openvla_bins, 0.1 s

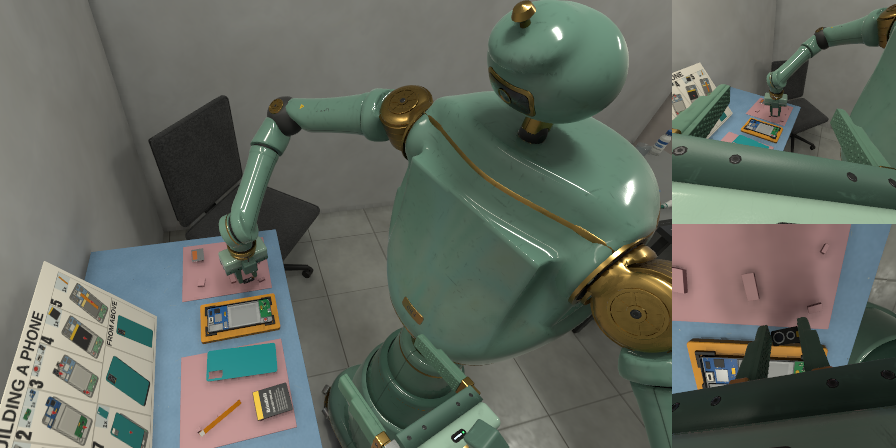R -241 139 1035, -10 62 78, 85 -36 39, 29. L 64 173 467, -53 -56 64, 84 -24 49, 110. Base. Camera 898, 9 -71 -70

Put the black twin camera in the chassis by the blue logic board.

123 137 119 137 130 137 58 128 128 128 128 128 128 255 128 128 128
